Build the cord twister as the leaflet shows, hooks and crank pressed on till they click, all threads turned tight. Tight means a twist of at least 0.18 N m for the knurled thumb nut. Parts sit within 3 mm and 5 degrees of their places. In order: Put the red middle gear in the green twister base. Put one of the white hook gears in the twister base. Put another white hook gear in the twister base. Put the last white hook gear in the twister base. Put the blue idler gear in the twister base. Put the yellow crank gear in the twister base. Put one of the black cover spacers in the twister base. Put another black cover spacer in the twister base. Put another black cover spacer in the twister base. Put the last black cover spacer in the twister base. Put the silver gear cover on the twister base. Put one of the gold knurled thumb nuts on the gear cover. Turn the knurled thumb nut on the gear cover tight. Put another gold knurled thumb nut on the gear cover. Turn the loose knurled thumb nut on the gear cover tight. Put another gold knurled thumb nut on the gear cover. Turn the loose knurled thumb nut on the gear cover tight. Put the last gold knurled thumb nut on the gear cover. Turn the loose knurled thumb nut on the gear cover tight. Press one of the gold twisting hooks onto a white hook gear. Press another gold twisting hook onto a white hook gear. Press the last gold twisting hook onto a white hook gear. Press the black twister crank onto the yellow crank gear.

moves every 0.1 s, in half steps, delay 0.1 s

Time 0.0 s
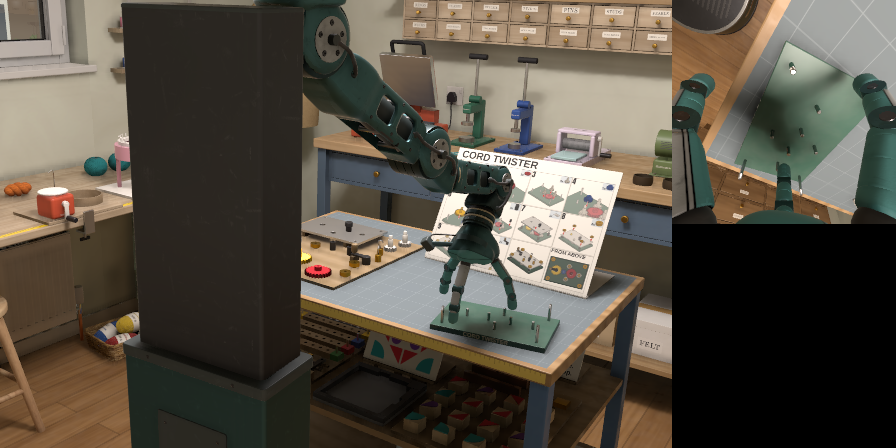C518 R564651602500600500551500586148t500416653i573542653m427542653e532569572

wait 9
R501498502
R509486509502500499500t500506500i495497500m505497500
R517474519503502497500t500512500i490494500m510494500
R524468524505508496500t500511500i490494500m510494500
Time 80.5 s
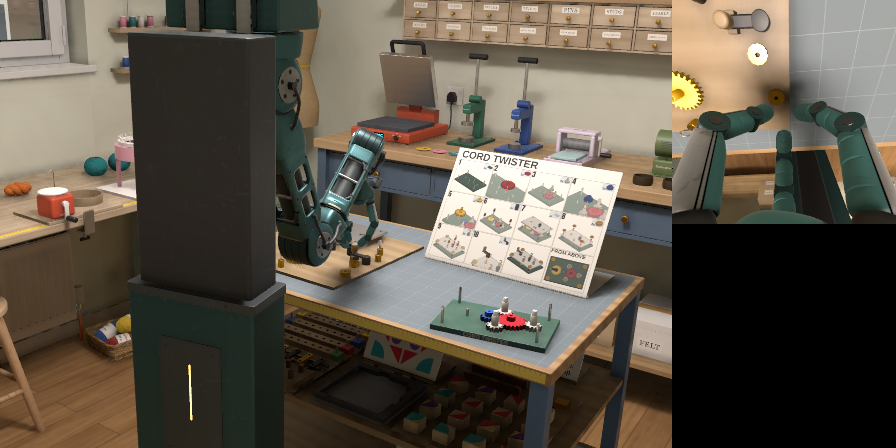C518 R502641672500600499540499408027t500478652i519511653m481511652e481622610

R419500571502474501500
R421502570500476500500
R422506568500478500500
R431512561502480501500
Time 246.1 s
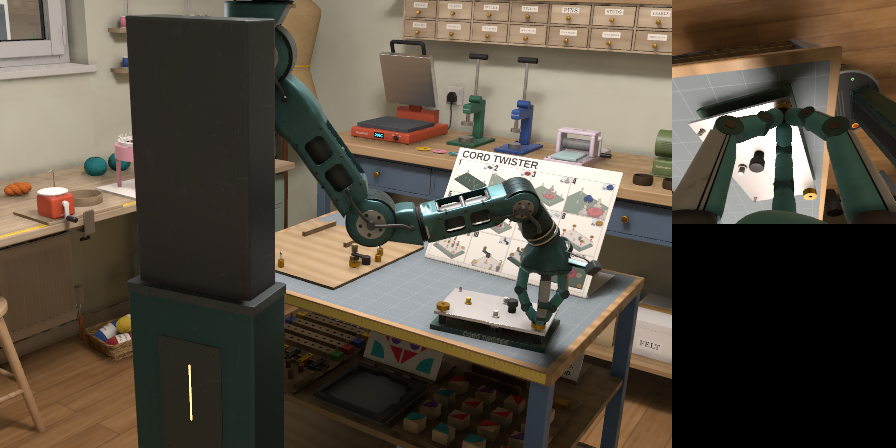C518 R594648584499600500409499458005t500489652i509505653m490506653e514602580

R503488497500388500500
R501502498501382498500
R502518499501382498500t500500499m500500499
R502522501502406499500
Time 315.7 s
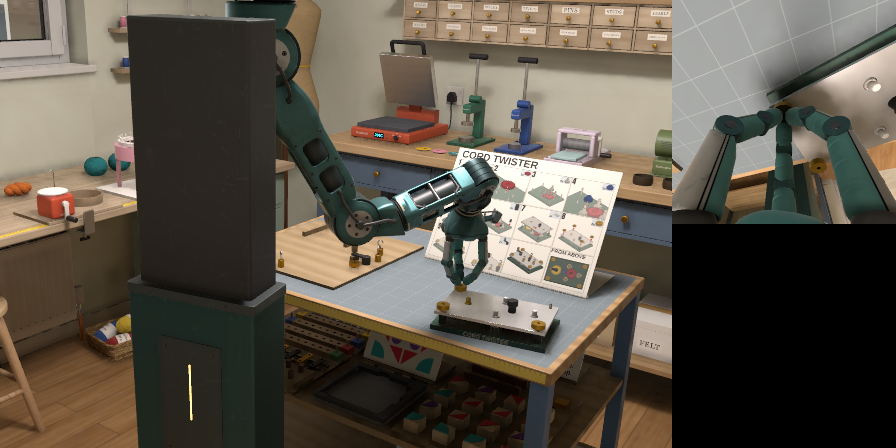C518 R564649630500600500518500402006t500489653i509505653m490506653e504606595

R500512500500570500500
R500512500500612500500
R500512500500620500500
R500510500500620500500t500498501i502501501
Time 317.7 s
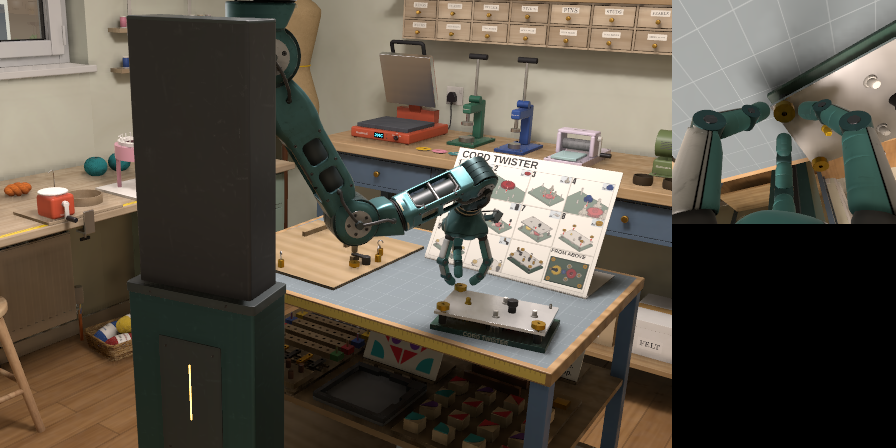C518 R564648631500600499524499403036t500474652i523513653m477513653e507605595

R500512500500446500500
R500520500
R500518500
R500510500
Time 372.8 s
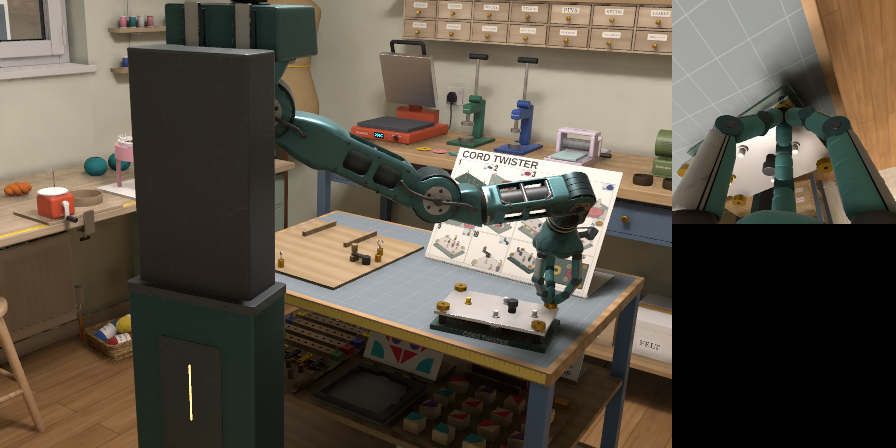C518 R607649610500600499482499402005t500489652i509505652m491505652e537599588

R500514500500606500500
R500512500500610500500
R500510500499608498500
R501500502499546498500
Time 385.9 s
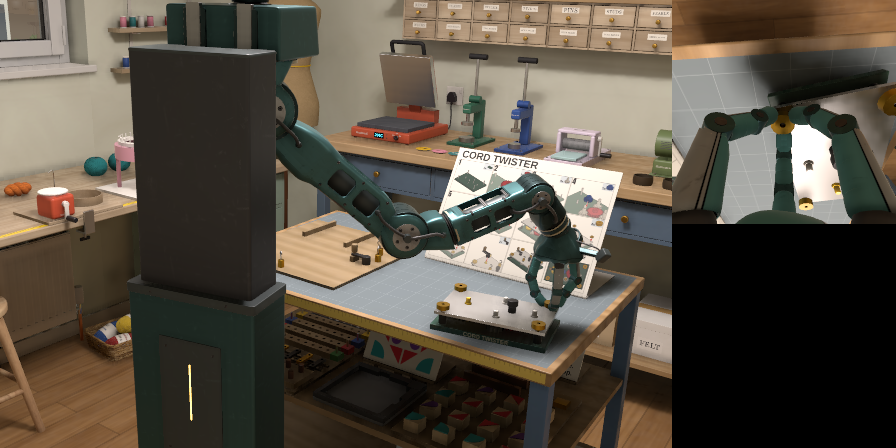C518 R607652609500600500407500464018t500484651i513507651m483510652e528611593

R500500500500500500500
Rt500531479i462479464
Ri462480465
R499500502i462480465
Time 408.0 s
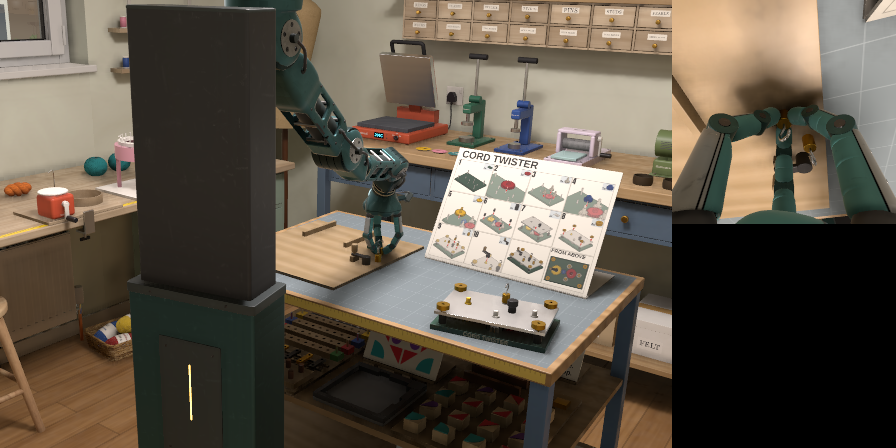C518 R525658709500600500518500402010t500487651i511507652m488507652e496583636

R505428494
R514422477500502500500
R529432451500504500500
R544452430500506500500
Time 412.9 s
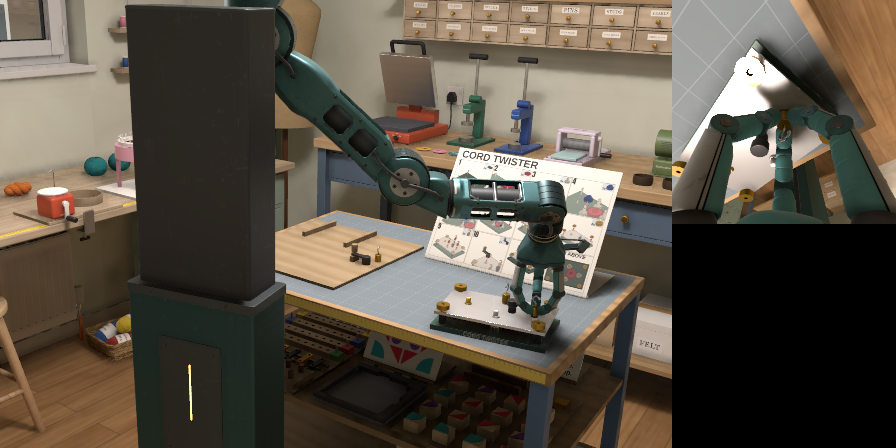C518 R596651599501600500474500403008t500488651i511506651m489507651e527583582

R498538501t500535471
R498542501t500535471m544475451
R498542501
hold
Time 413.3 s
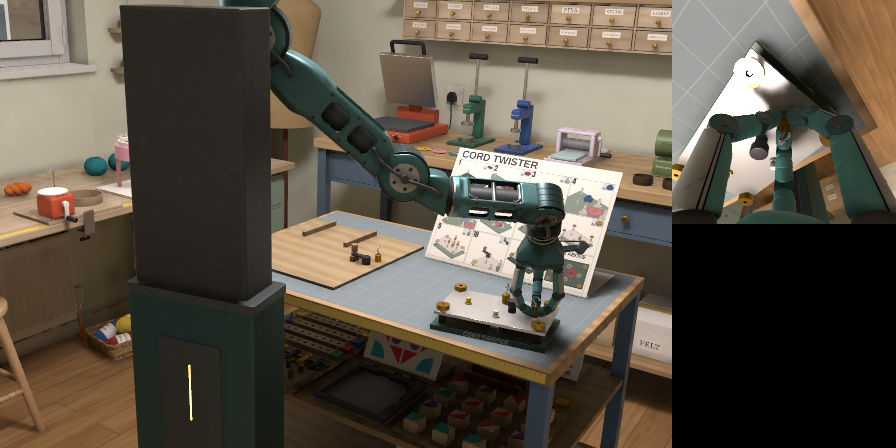C518 R596652599502600500474501403008t500489649i510506650m489507651e528581582

R498530501
R498512501
R498494501
R500492500
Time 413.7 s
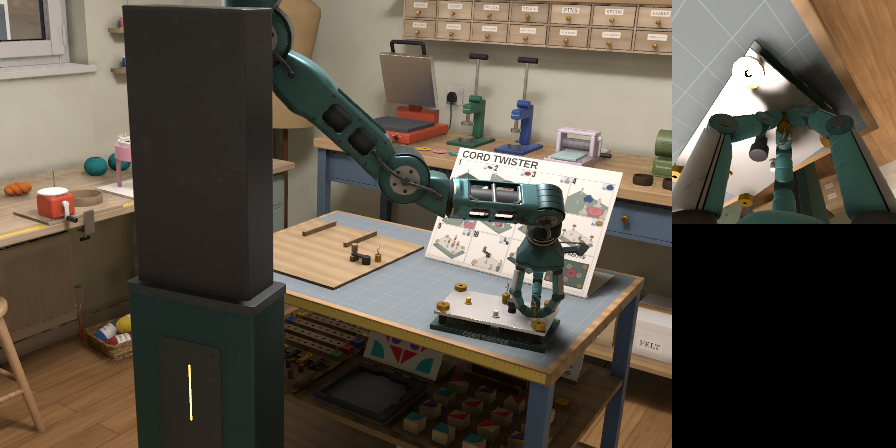C518 R596652599500600500474500403008t500489649i510506650m489507651e527583582

hold
R498494501
R498494501
hold
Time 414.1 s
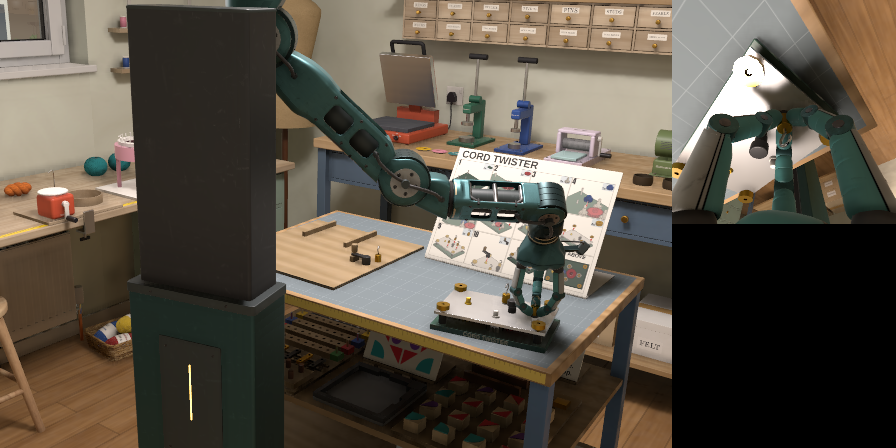C518 R596651599500600500474500403008t500489649i510506651m489507651e526583582

Rt500528481i465480467m537479466
Rt500510495i486492492m515491492
Rt500499500i500500501m500500501
Ri501500500m499500500
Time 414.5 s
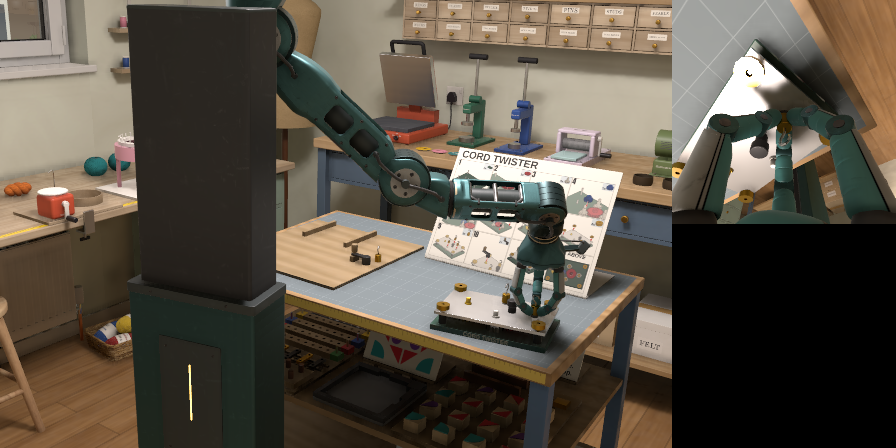C518 R596652599500600500474500403011t500487650i511507652m487507652e526583582

Rt500499499i501500499m499500499
Rt500499499i501501499m499500499
Rt500494500i506503499m495503499
Rt500491501i508505500m493504499
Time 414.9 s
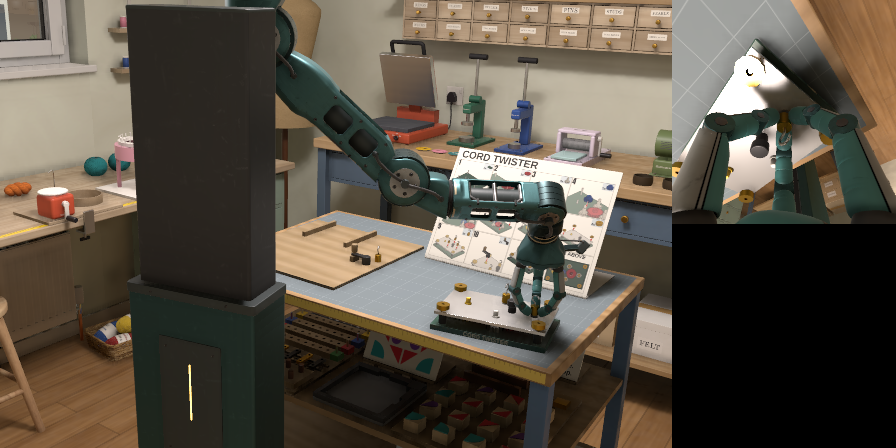C518 R596652599500600500474500403016t500484650i514508651m485509652e526583582

Rt500492502i507504501m494503500
Rt500496502m497502501
R498498501i501501501
R498482501
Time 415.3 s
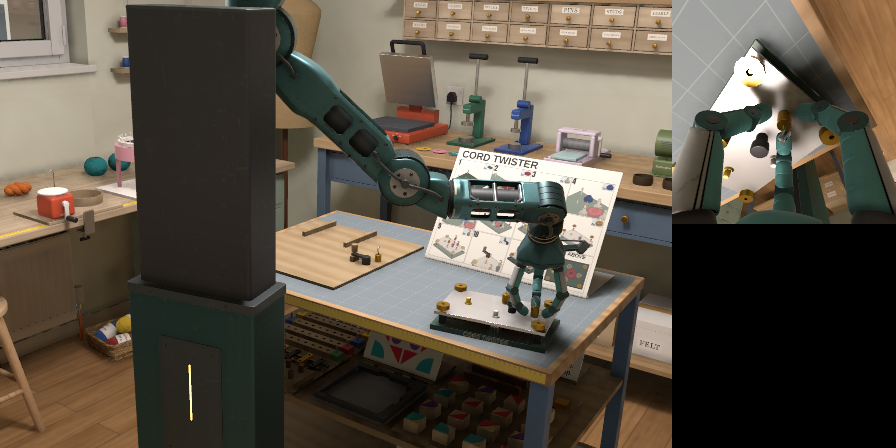C518 R596651599500600500474500403031t500476652i520512652m479512652e526583582

R499462502
R488448514500494500500
R473444533501490502500
R455460560501482502500
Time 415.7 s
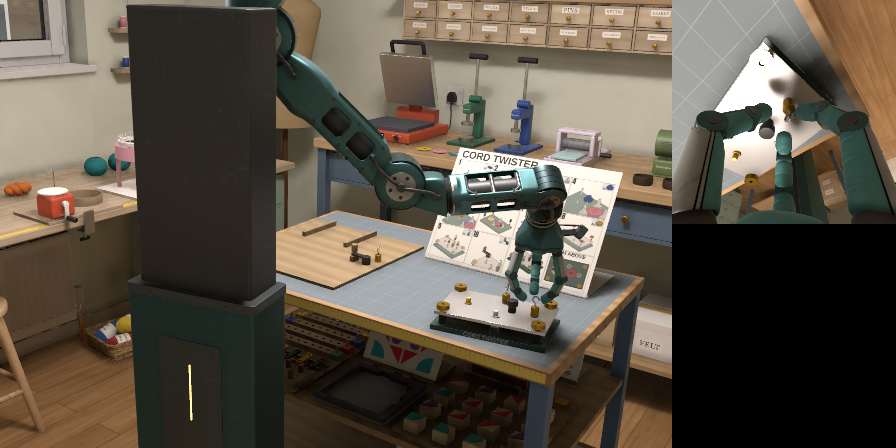C518 R593641603500600500478500402031t500477652i521512652m479512652e523586584

R443482580500476500500
R437494588500472500500
R437498588500470500500
R437500588501470502500
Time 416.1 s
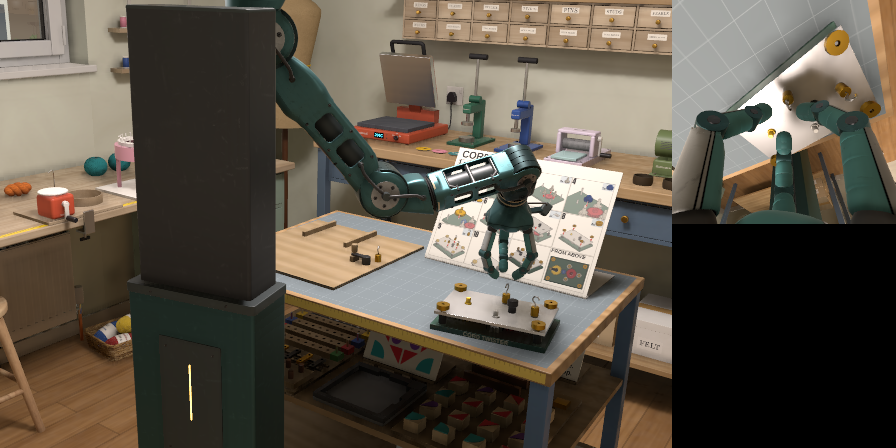C518 R580638621501600500498500400031t500477652i521512652m479512652e515592592

R436500586501470502500
R435500587501468502500
R435500587500468500500
R437500588500468500500
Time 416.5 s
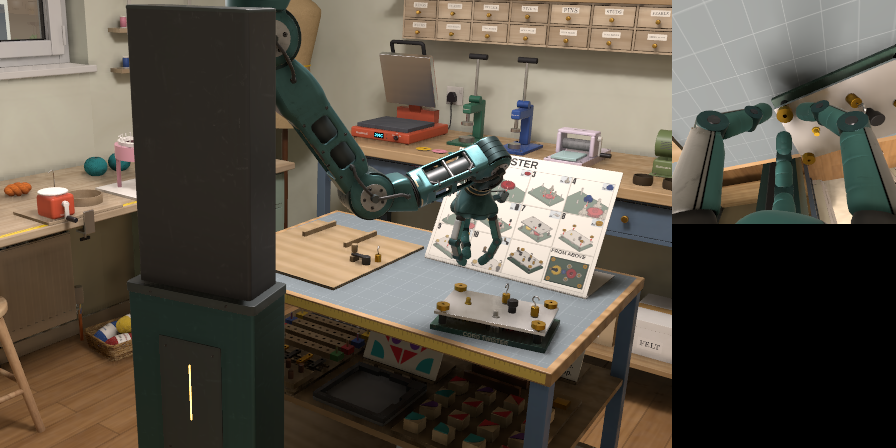C518 R565638640501600500522499402031t500477652i521512652m479512652e509595600

R437500588501468502500
R437500588502468501500
R436500586502468499500
R436500586500468500500
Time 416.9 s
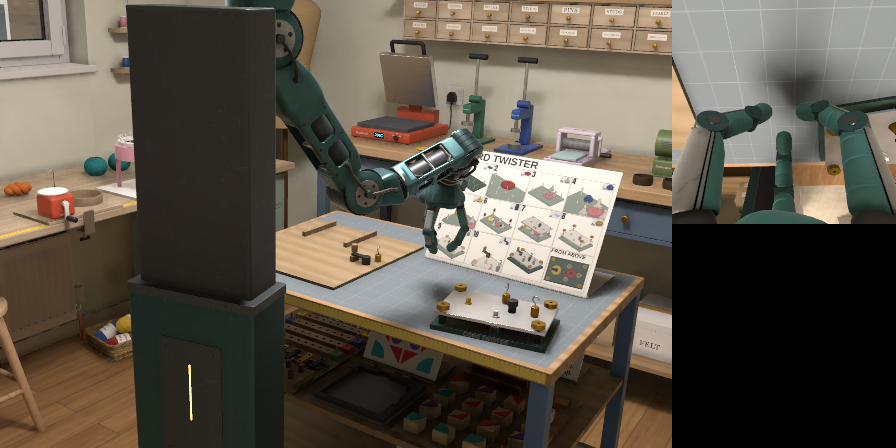C518 R551638659501600500546500411031t500477652i521512652m479512652e505595608

R436500586501468502500
R437500588501470502500
R437500588500470500500
R436504586502470499500
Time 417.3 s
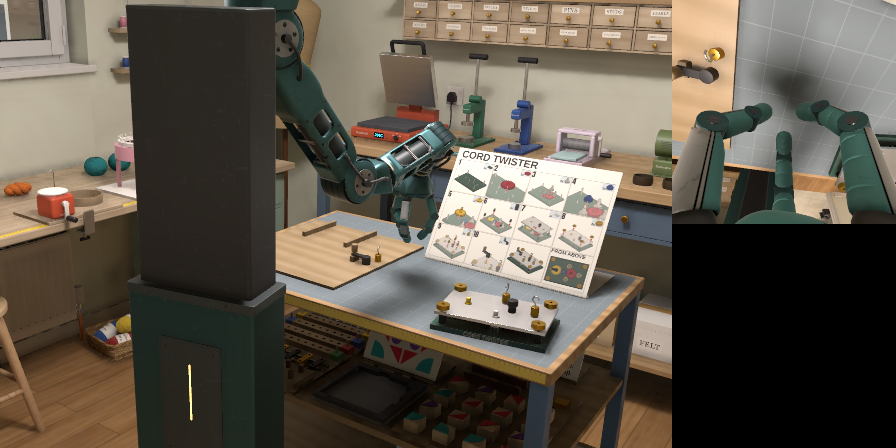C518 R537638679500600499565499424031t500477652i521512652m479512652e502591620

R438510584502472501500
R447524573501476502500
R457534559500480500500
R475534535502488499500
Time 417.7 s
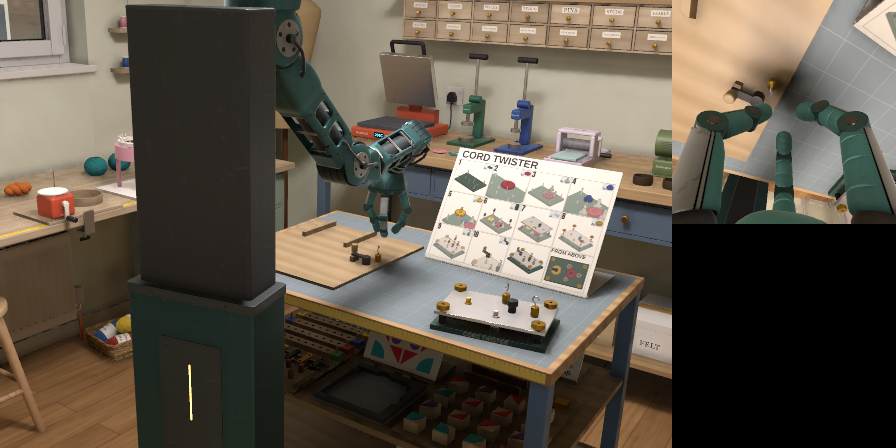C518 R525643694500600499578499438031t500477652i521512652m479512652e500585631

R490528514
R497518503
hold
hold
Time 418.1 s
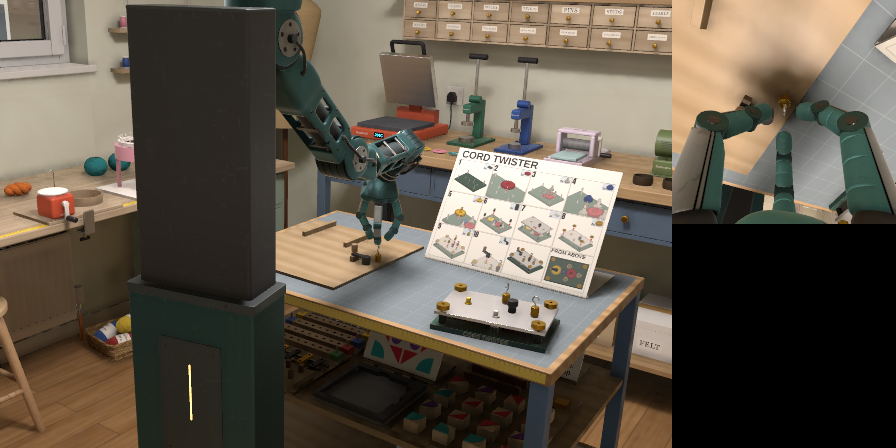C518 R523648696500600500579500439031t500477652i521512652m479512652e499585632

hold
R502518499t500502500i498499500m502499500
R502538499t500505500i496498500m504498500
R500546500500498500500
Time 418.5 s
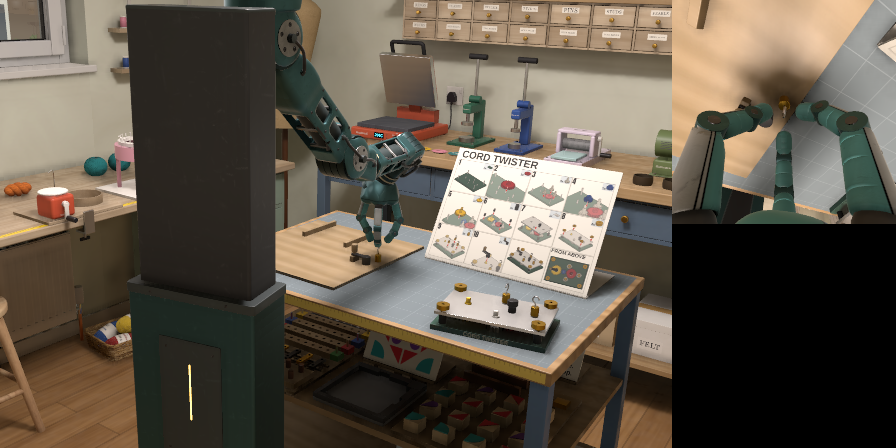C518 R523652696500600500579500439027t500479652i519511652m481511652e500584632

R501544502t500505500i496498500m504498500
R500534500t500505500i496498500m504498500
R500520500t500505500i496498500m504498500
R500510500t500505500i496498500m504497500
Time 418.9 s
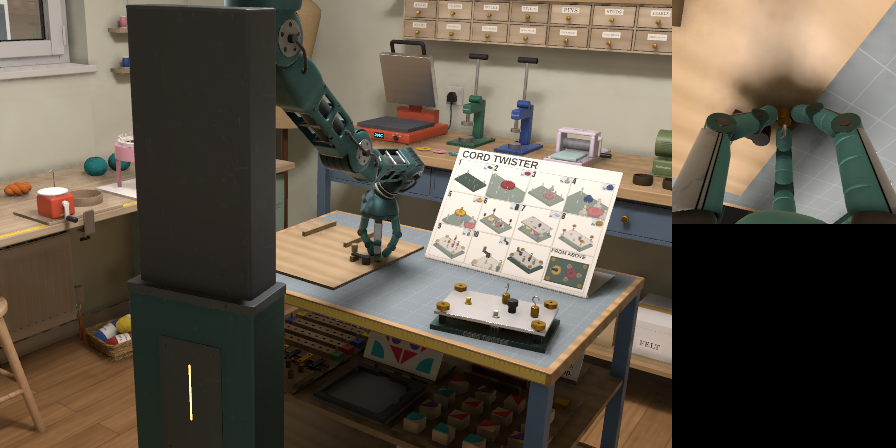C518 R523659697500600500580500440016t500485652i515509652m485509652e501581634

Rt500505500i496498500m504497500
Rt500499500i496498500m501500500
Rt500503498i497498498m504497497
R499498498t500508496i490494494m511494494
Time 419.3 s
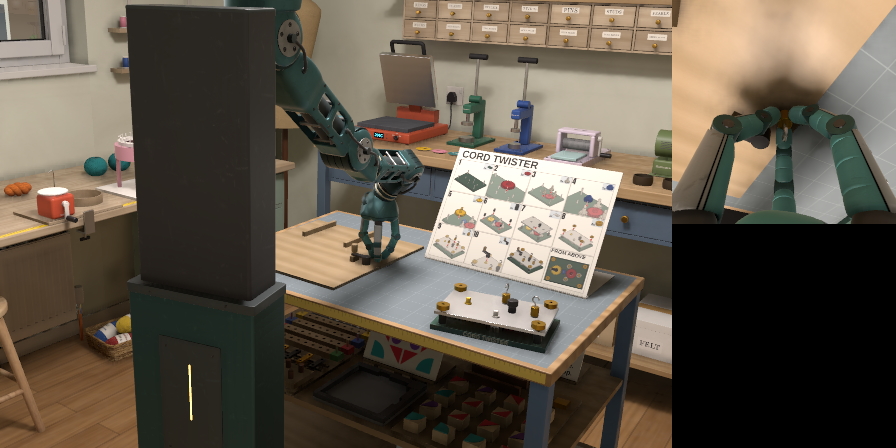C518 R523659697500600500580500440013t500486653i513507653m486508653e502581635

R500484500t500512494i487493492m515491492
R500462500
R502436493500502500500
R507420483500506500500t500510495m513492492
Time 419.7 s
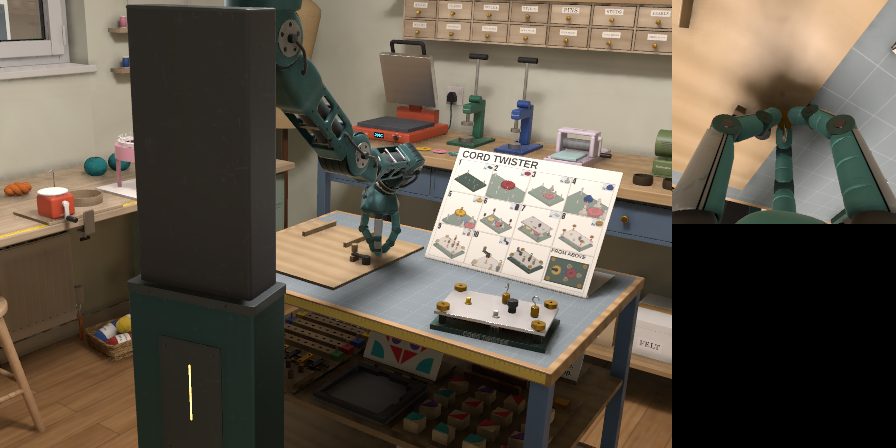C518 R524651696500600500580500439010t500488652i512507652m487507653e500584632

R521426458500512500500t500511494i486492491m515491490
R536444433499520502500t500513493i484491490m517490489
R545466415499526502500t500514492i483490489m519489488
R549484408498530501500
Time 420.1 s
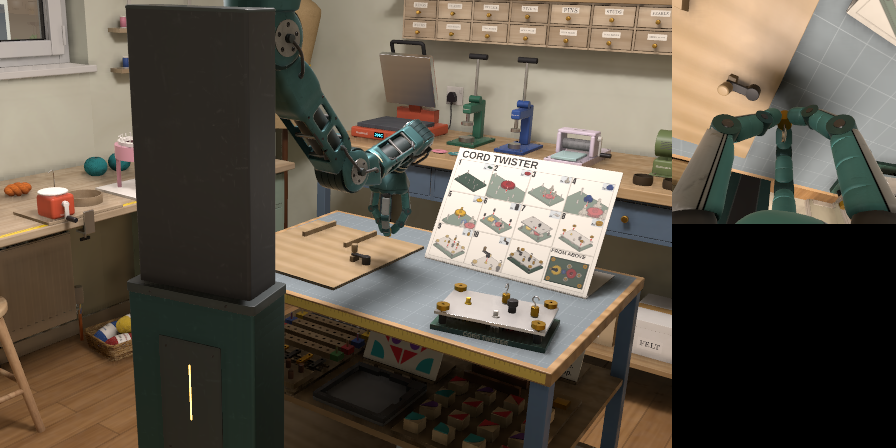C518 R531639683500600501570501429010t500488652i512507652m488507652e500591622

R549494406498532501500t500514493
R549498408500532500500
R549502408500532500500
R549502408498534501500
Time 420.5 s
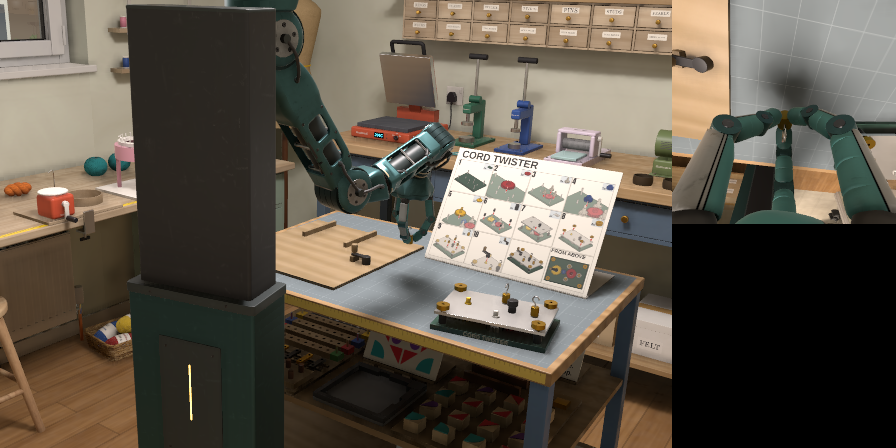C518 R542638663500600501551501414010t500488652i512507652m488507652e500597609

R549500406498534501500t500509495i488493493m513492492
R551500407499534498500
R549502408498536499500t500510495i487492493m514491492
R549500408498536501500i488493493m513492492
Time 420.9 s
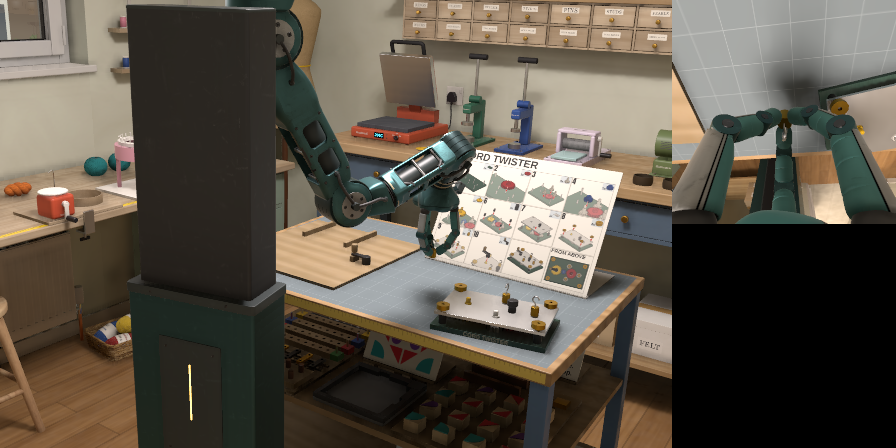C518 R553638642500600500526501403010t500488652i512507652m487507652e500600599

R549500408500536500500m513492492
R549500408499536498500m513492492
R549500406498536499500t500511495i486492492m515491491
R549500406498534501500t500509495i488493493m513492492
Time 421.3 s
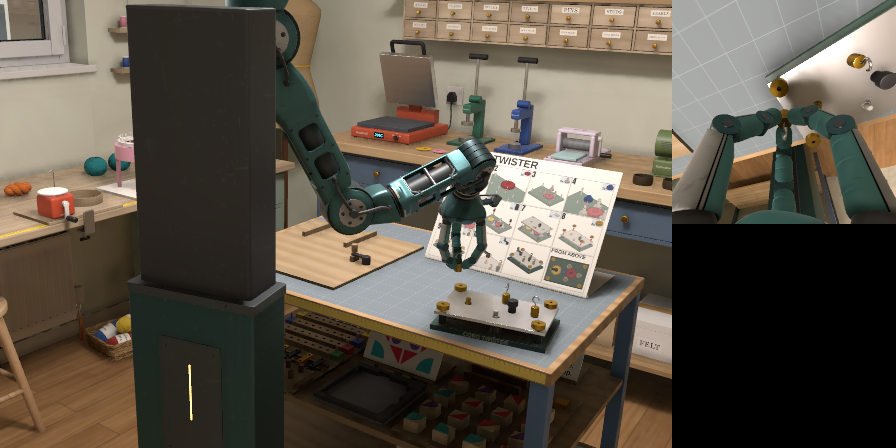C518 R564638621500600501499501400010t500488652i512507652m487507652e502600590

R549504408500534500500m513492492
R548512412499534498500t500510495i487493493m514491492
R539524423498528499500t500512494i485491491m516490490
R532532440498522501500t500510495i487493492m514491491
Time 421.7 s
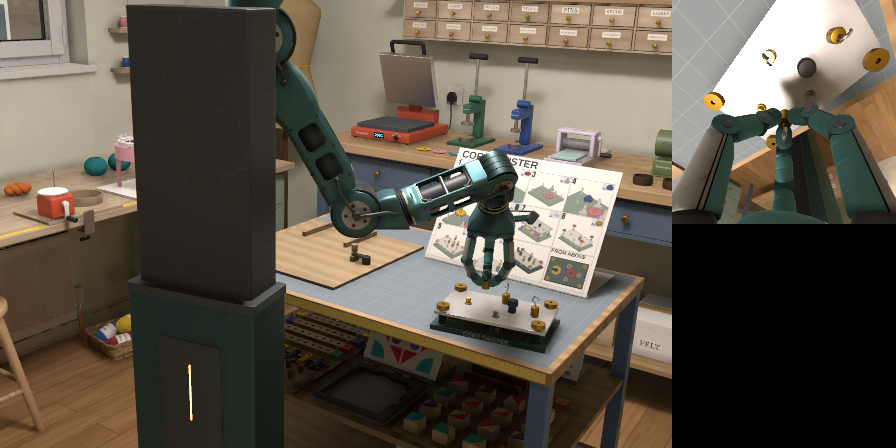C518 R574641602500600501474501403010t500488652i511507652m487507652e506599583

R519534465t500512494i485492491m516490490
R507530488499504498500t500513493i484491490m518489489
R500518500t500512494i486492491m516490490
Rt500509496i488493494m513491493
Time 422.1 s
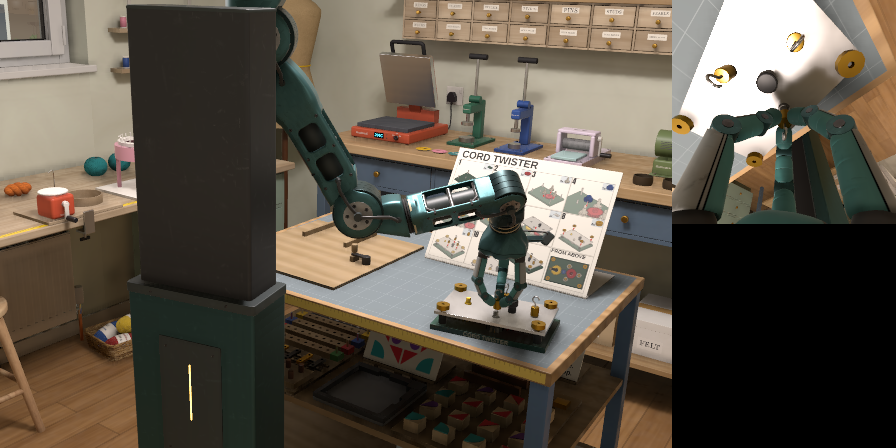C518 R577647597500600501469500405010t500488652i511507652m488507652e507598582

R498500501
Rm513491492
Ri488493493m513491492
hold
R501500502
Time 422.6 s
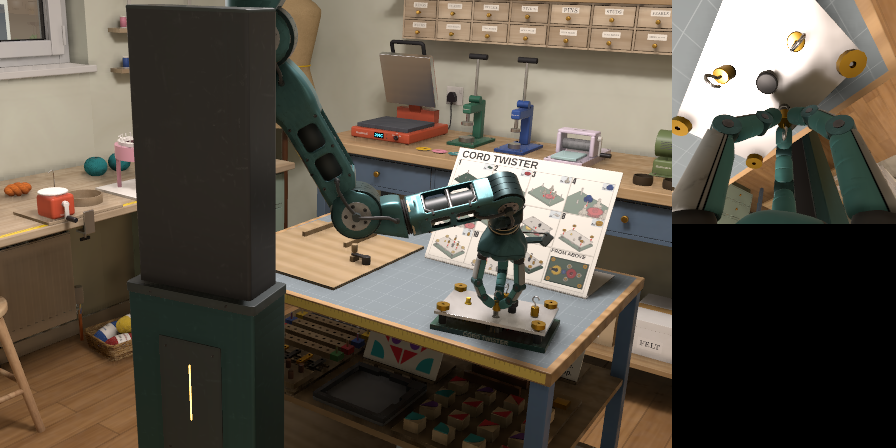C518 R577647598500600500469500405010t500488652i511507652m487507652e506599582

R501504502
R500508500
R500512500
R500512500
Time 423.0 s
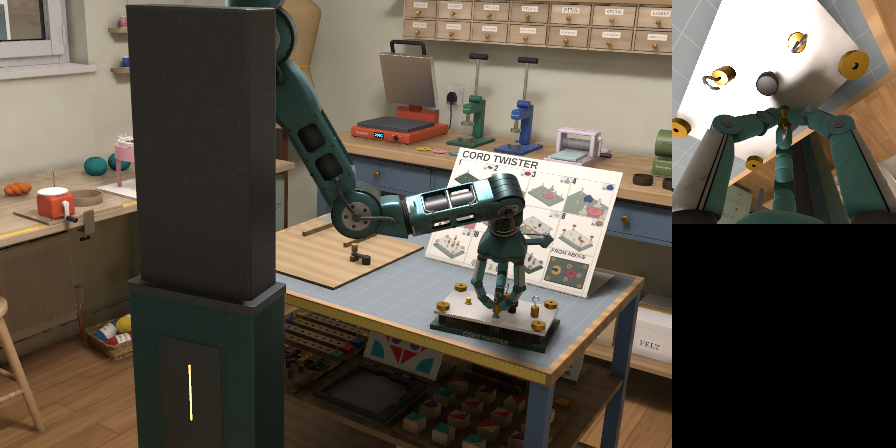C518 R577649598500600500469500405010t500488652i511507652m487507652e506599582

R500510500
R500506500m513491492
R500504500t500510495m514491492
Rt500512494i486492491m515489490
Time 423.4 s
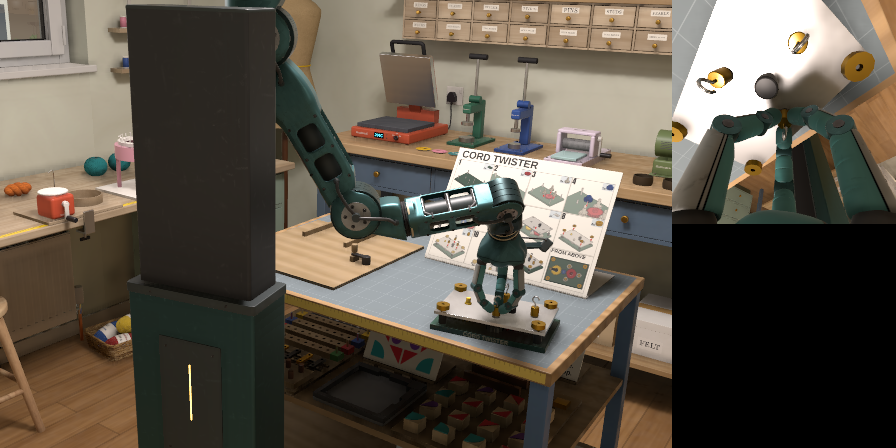C518 R577650598500600500469500405010t500488652i511507652m487507652e506599582

Rt500513493i484491490m517488489
Rt500515492i482489488m520487487
Rt500526483i469482474m533480472
Rt500537470i458476453m543474451
R500506500t500537469i458476452m544474450
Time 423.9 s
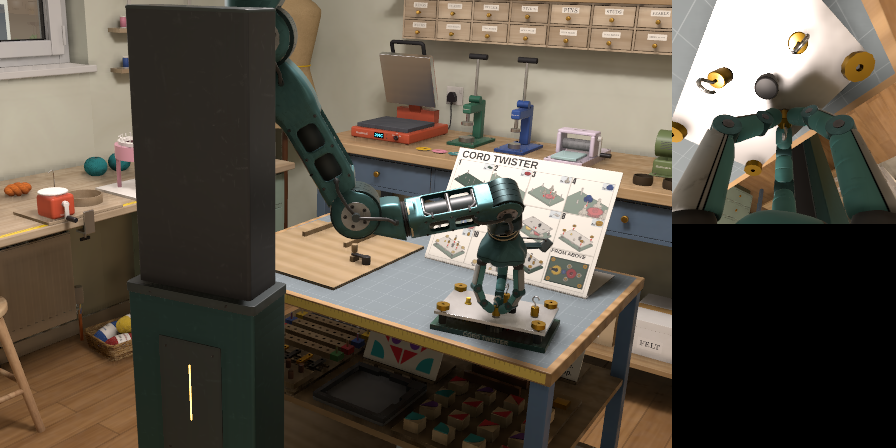C518 R577650598500600500469500405009t500489652i511506651m488507652e506599582

R500512500i458476452m544474449
R499522498i458476453m544474450
R499534498m544474451
R499540498
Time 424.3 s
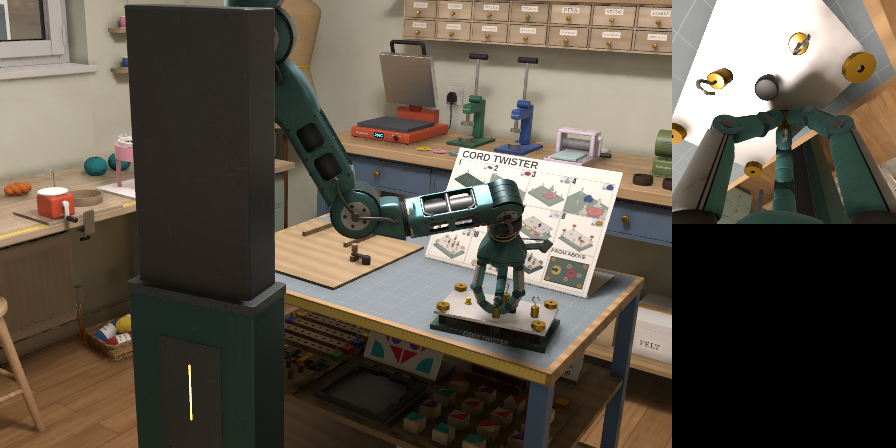C518 R577651598501600501469501405007t500490650i510506650m488507651e506599582

R499540498
R499542498
R499540498
R499524498
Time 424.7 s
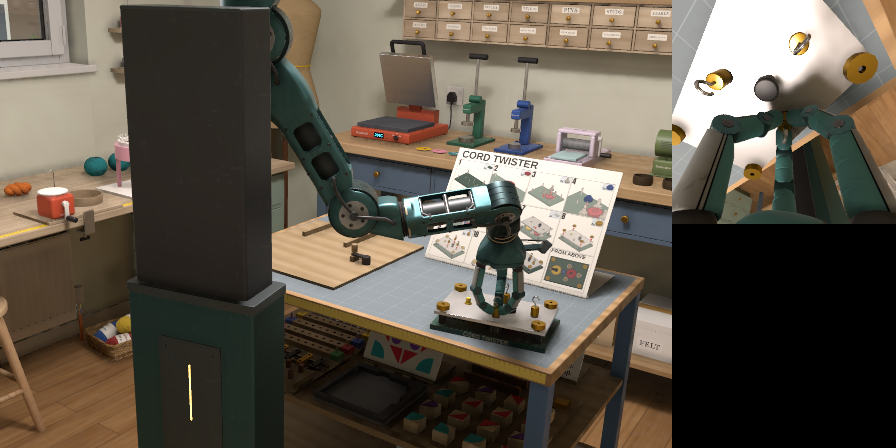C518 R577651598502600501469502405007t500490650i510506650m487507651e506598582

R499504498
R499498498
hold
hold
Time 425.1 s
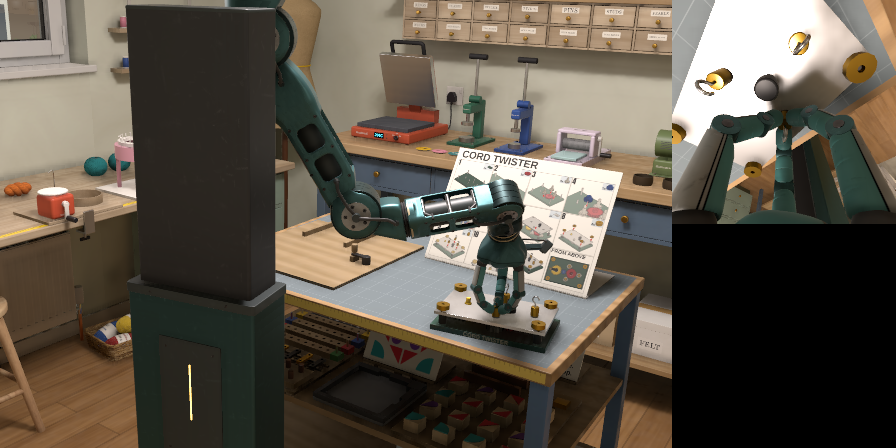C518 R577651598500600500469500405007t500490650i510506650m488507651e506599582

Rt500533474i461477459m542476458
R500500500t500517490i479488485m523487485
Rt500499500i499500500m501500500
Rt500499500i501500500m499500500
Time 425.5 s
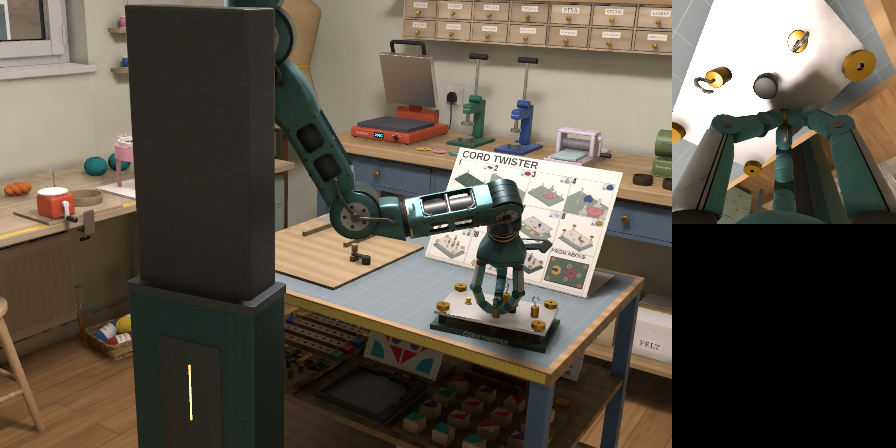C518 R577651598500600500469500405008t500490650i510506651m487507652e506599582

Rt500499500i501500500
Rt500499499i501500499m499500499
Rt500497499i502501499m498501499
Rt500491500i507504500m494504500
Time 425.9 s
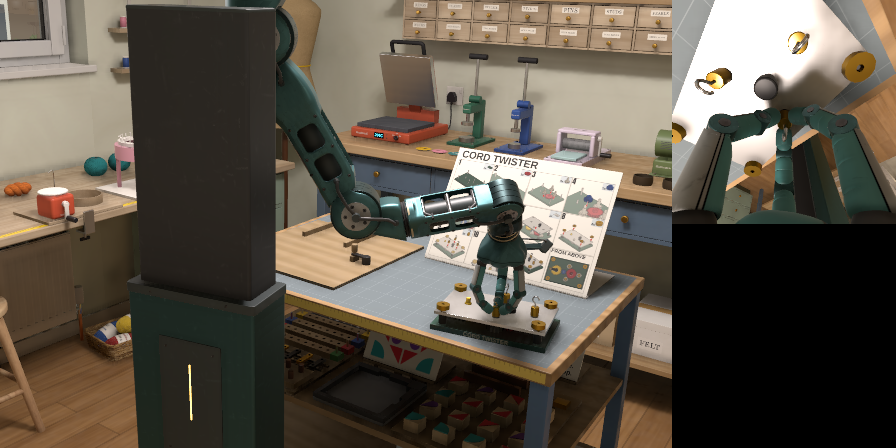C518 R577651598500600500469500405014t500486651i513507651m485509652e506599582

Rt500491501i508505501m493504500
Rt500493502i506504502m496503501
hold
R500486500
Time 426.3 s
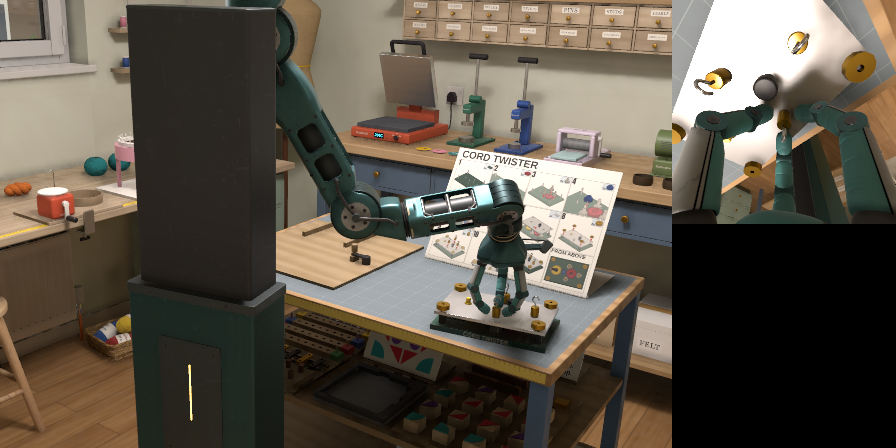C518 R577651598500600500469500405029t500477651i520511652m479512652e506599582

R500468500
R491454513
R480446531
R464458555500498500500
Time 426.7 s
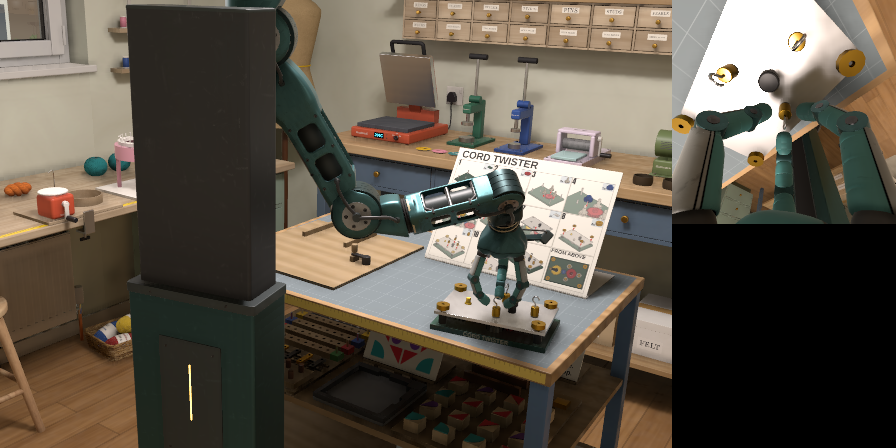C518 R576643600500600500469500405031t500476652i521512652m479512652e505599583

R448478577500494500500
R439492588499494502500
R439498588501494502500
R441500589500492500500
